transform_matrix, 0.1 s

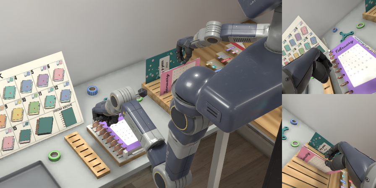R 625 -250 983, 10 0 -99, 99 0 10, 4, tips 15 37 124, 24 56 126, 6 56 125, -10 40 66, -21 39 59. L 536 176 908, 0 1 -100, -100 1 0, 0, tips 21 -44 80, 17 -48 124, 6 -44 75, -10 -40 66, -22 -38 60. Base. Camera -526 851 2049, 62 -48 -62, -59 -81 3
right matrix: 0.001 0.995 0.102 0.625 1.000 -0.001 0.002 -0.250 0.002 0.102 -0.995 0.983; gripper: 0.004; thumb: 0.015 0.037 0.124; index: 0.024 0.056 0.126; middle: 0.006 0.056 0.125; ring: -0.010 0.040 0.066; little: -0.021 0.039 0.059
left matrix: -0.011 -1.000 0.005 0.536 -1.000 0.011 0.005 0.176 -0.005 -0.005 -1.000 0.908; gripper: 0.000; thumb: 0.021 -0.044 0.080; index: 0.017 -0.048 0.124; middle: 0.006 -0.044 0.075; ring: -0.010 -0.040 0.066; little: -0.022 -0.038 0.060
base: 0.000 0.000 0.000

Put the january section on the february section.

right matrix: 0.006 0.995 0.103 0.625 1.000 -0.006 0.004 -0.250 0.005 0.103 -0.995 0.981; gripper: 0.003; little: -0.021 0.040 0.059
left matrix: -0.011 -1.000 0.005 0.537 -1.000 0.011 0.004 0.176 -0.004 -0.005 -1.000 0.907; ring: -0.010 -0.041 0.066; little: -0.022 -0.039 0.060
